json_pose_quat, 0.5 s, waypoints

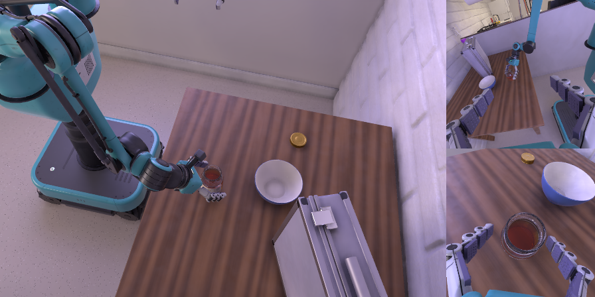R 638 -287 39, 52 43 -74, 64 -77 0, 110. L 489 102 362, 3 -90 -43, -100 -1 -5, 116. Camera 697 -763 1005, -5 52 -85, 98 19 7
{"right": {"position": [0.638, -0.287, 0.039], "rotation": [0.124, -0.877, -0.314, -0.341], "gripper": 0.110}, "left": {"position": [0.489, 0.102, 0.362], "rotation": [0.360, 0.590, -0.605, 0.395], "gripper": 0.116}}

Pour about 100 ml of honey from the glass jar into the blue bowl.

{"right": {"rotation": [0.123, -0.879, -0.310, -0.342], "gripper": 0.037}}
